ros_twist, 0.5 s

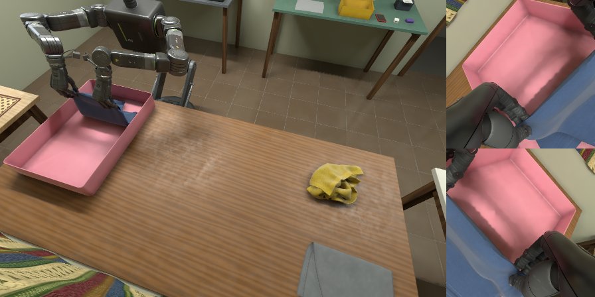R 564 -74 148, -22 -5 -97, 95 22 -22, 2, tips 17 34 125, 21 52 126, 3 50 126, -13 48 122, -27 49 109. L 564 124 149, -22 5 -97, -96 19 22, 4, tips 17 -35 125, 22 -55 127, 6 -54 128, -12 -47 122, -28 -49 109. Base. Camera 1122 850 870, -55 -16 -82, -31 95 2

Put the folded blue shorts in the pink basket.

right_twist: {linear: {x: 0.071, y: 0.001, z: -0.065}, angular: {x: -0.02, y: 0.04, z: 0.00}}
right_gripper: {position: 0.000}
right_thumb: {thumb_x: 0.000, thumb_y: 0.000, thumb_z: 0.000}
right_index: {index_x: 0.000, index_y: 0.000, index_z: 0.000}
right_middle: {middle_x: 0.000, middle_y: 0.000, middle_z: 0.000}
right_ring: {ring_x: 0.000, ring_y: 0.000, ring_z: 0.000}
right_little: {little_x: 0.000, little_y: 0.000, little_z: 0.000}
left_twist: {linear: {x: 0.071, y: 0.001, z: -0.065}, angular: {x: 0.01, y: 0.04, z: 0.00}}
left_gripper: {position: 0.000}
left_thumb: {thumb_x: 0.000, thumb_y: 0.000, thumb_z: 0.000}
left_index: {index_x: 0.000, index_y: 0.000, index_z: 0.000}
left_middle: {middle_x: 0.000, middle_y: 0.000, middle_z: 0.000}
left_ring: {ring_x: 0.000, ring_y: 0.000, ring_z: 0.000}
left_little: {little_x: 0.000, little_y: 0.000, little_z: 0.000}
cmd_vel: {linear: {x: 0.000, y: 0.000}, angular: {z: 0.000}}
